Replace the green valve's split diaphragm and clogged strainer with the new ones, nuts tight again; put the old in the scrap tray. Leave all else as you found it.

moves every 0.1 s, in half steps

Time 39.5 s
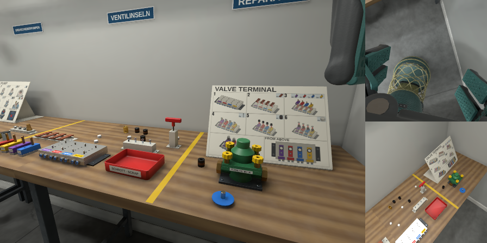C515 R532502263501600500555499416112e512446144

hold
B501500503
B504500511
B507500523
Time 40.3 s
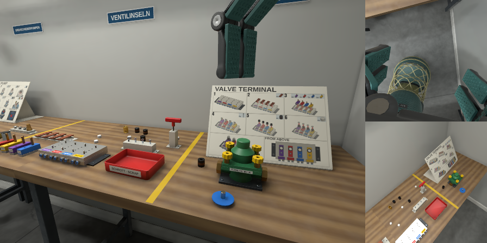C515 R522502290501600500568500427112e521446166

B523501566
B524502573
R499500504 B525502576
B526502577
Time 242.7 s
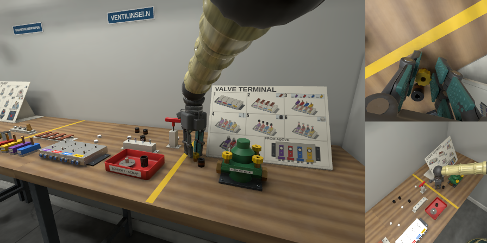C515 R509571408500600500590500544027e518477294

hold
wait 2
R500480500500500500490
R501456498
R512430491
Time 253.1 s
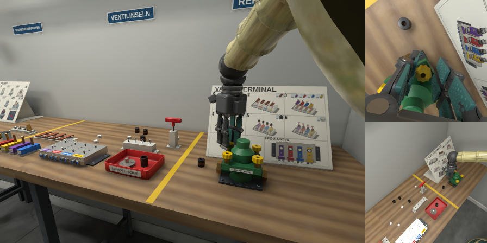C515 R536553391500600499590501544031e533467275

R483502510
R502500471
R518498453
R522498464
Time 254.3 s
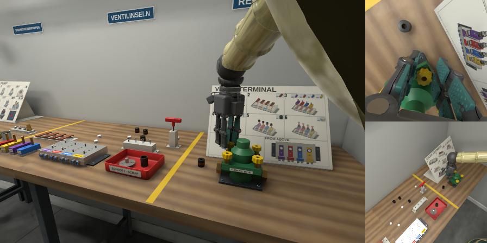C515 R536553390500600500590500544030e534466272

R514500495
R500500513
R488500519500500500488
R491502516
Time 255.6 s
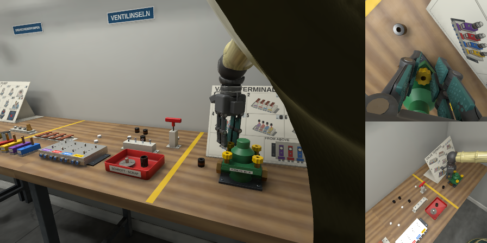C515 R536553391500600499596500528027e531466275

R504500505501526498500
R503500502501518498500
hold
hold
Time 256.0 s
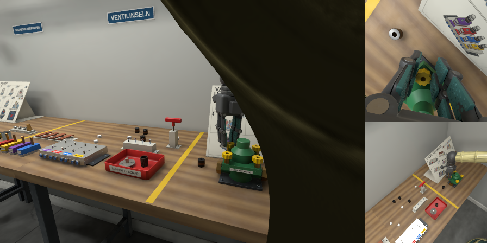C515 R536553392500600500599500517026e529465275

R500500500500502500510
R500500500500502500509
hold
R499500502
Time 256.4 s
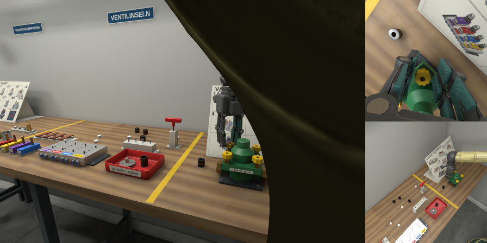C515 R537553391500600500599500516036e529465275

R499496502
R500480500
R503458492500500500512
R509438472e509474462
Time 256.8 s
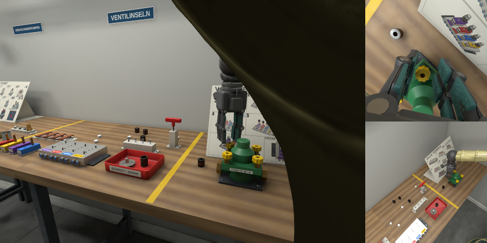C515 R537549391500600500599500516039e529464274

R520430447500500500529
R533432420
R538440403500500500529
R539444394
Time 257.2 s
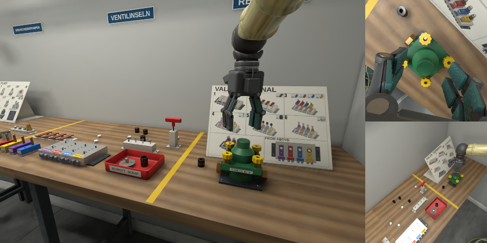C515 R543535375500600500599500515079e533454257

R539444394500500500526
R539448402e526472399
R534454411497500500513e524482411
R526466432497500500500
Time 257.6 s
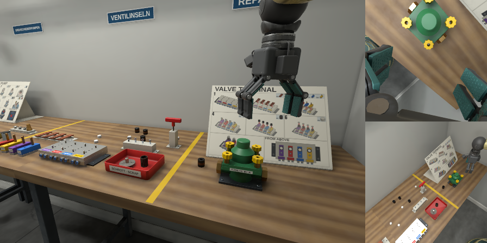C515 R551523354500600501599500515112e538447235

R516476455
R508488479
hold
hold
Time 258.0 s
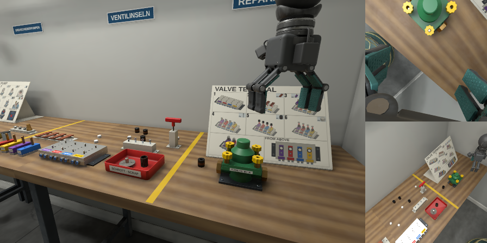C515 R554520347500600500599500515112e539446229

hold
hold
hold
hold
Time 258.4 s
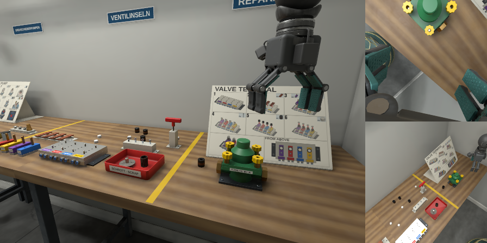C515 R554520347500600500599500515112e539446229

hold
hold
hold
hold
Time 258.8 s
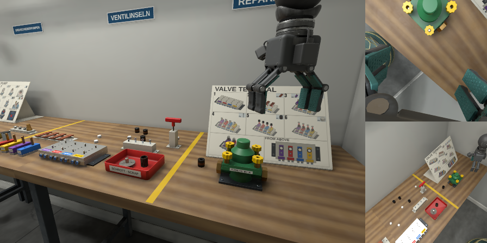C515 R554520348500600500599500515112e539446229

hold
hold
hold
hold
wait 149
done
